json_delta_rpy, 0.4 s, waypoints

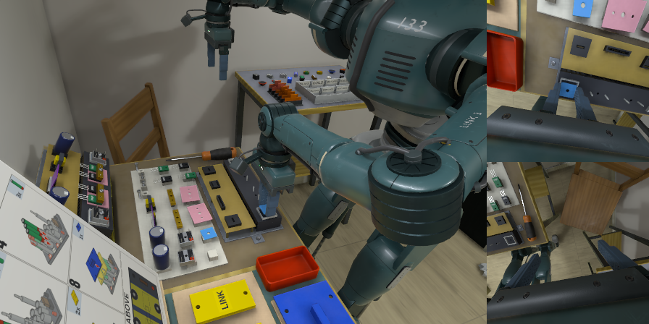R 333 -395 217, 0 0 -100, 0 -100 0, 110. L 345 42 58, 0 0 -100, 0 -100 0, 28. Base. Camera 609 520 534, -32 -76 -56, -94 35 6

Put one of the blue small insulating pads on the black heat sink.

{"right": {"position": {"x": 0.1, "y": 0.0, "z": 0.0}}, "left": {"position": {"x": -0.1, "y": 0.0, "z": -5.5}, "grip": 0.23}, "base": {"forward": -0.2, "left": -0.1, "turn_left": 0.0}}
